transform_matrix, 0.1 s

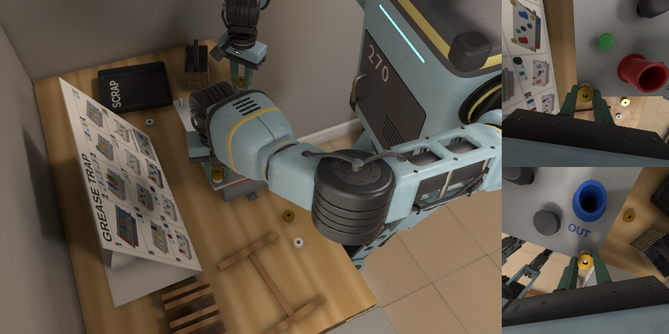R 343 -245 986, 0 0 -100, 71 -70 0, 27. L 467 30 985, 0 0 -100, -100 7 0, 27. Base. Camera 559 524 1705, -19 -55 -81, -96 26 5
right matrix: 0.703 0.711 -0.002 0.343 0.711 -0.703 -0.004 -0.245 -0.005 0.002 -1.000 0.986; gripper: 0.027
left matrix: -0.072 -0.997 -0.002 0.467 -0.997 0.072 -0.002 0.030 0.002 0.002 -1.000 0.985; gripper: 0.027
base: 0.000 0.000 0.000

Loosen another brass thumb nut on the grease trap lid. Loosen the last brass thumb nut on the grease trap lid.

right matrix: 0.737 0.676 -0.001 0.343 0.676 -0.737 -0.001 -0.244 -0.002 0.000 -1.000 0.986; gripper: 0.022
left matrix: -0.121 -0.993 -0.005 0.467 -0.993 0.121 -0.001 0.030 0.002 0.005 -1.000 0.985; gripper: 0.022
